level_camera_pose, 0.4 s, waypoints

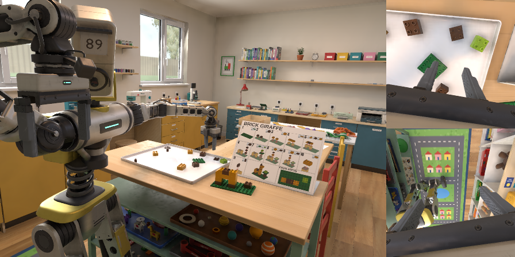R -238 131 459, 0 100 0, -33 0 -94, 110. L 114 418 1445, 4 100 4, 71 0 -71, 48. Base. Camera 514, 1 21 98, 100 -4 0
R440533365500600500467500406110 L529605611504600504571500429048 B500500500

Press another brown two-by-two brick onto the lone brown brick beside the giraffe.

L521615638503600507591500459048
